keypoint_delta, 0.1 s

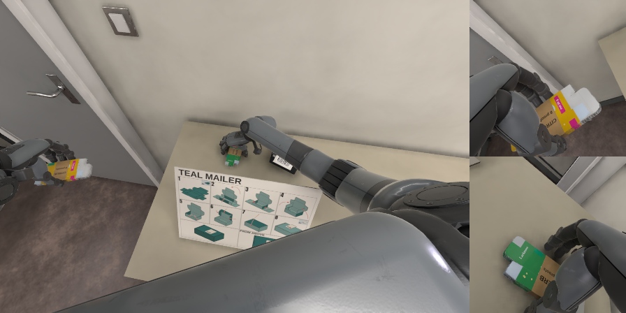R 0 764 485, 0 100 0, -97 0 23, 84, tips 16 -4 124, 28 97 125, 6 97 125, -17 97 121. L -437 457 239, 0 100 1, 15 1 -99, 54, tips 17 -12 124, 27 -83 125, 6 -83 125, -16 -82 121. Base. Head -17 59. Camera 1581, 0 85 52, 100 0 0

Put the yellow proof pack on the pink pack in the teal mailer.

R500502500489499503513500497t501508500i499490500m500492500r501490500 L500500500498500515502500486t500487499i501507500m500504499r498503500 B500500500 E500500
